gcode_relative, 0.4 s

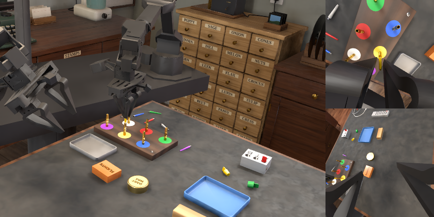R 514 -233 203, 42 49 -76, 63 -77 -15, 66. L 370 38 87, 0 0 -100, 42 -91 0, 13. Camera 1185 -601 597, -65 63 -42, 65 75 10

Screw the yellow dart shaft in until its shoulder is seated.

T2 G91 G1 X0.0 Y0.0 Z0.0 A0.3 B0.1 C49.1 S13.0
